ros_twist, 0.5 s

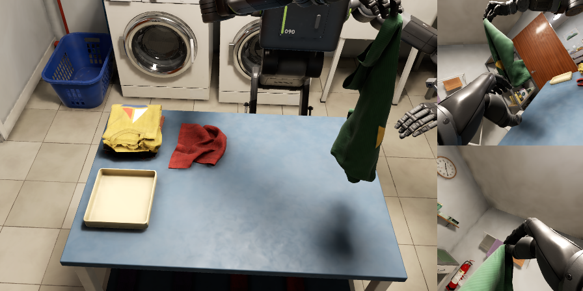R 646 73 652, 72 61 -34, 23 25 94, 0, tips 15 42 125, 22 53 126, 5 52 126, -12 47 121, -28 49 109. L 533 259 235, 37 -70 -62, -42 47 -78, 64, tips 15 -7 124, 21 -86 125, 4 -86 125, -13 -87 121, -27 -88 109. Base. Camera 1386 -215 1034, -68 -4 -73, -7 100 2

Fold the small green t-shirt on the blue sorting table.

right_twist: {linear: {x: 0.000, y: 0.000, z: 0.000}, angular: {x: 0.00, y: 0.00, z: 0.00}}
right_gripper: {position: 0.000}
right_thumb: {thumb_x: 0.000, thumb_y: 0.000, thumb_z: 0.000}
right_index: {index_x: 0.000, index_y: 0.000, index_z: 0.000}
right_middle: {middle_x: 0.000, middle_y: 0.000, middle_z: 0.000}
right_ring: {ring_x: 0.000, ring_y: 0.000, ring_z: 0.000}
right_little: {little_x: 0.000, little_y: 0.000, little_z: 0.000}
left_twist: {linear: {x: 0.020, y: 0.006, z: -0.008}, angular: {x: -0.12, y: 0.44, z: -0.15}}
left_gripper: {position: 0.065}
left_thumb: {thumb_x: 0.000, thumb_y: 0.000, thumb_z: 0.000}
left_index: {index_x: 0.000, index_y: 0.000, index_z: 0.000}
left_middle: {middle_x: 0.000, middle_y: 0.000, middle_z: 0.000}
left_ring: {ring_x: 0.000, ring_y: 0.000, ring_z: 0.000}
left_little: {little_x: 0.000, little_y: 0.000, little_z: 0.000}
cmd_vel: {linear: {x: 0.000, y: 0.000}, angular: {z: 0.000}}
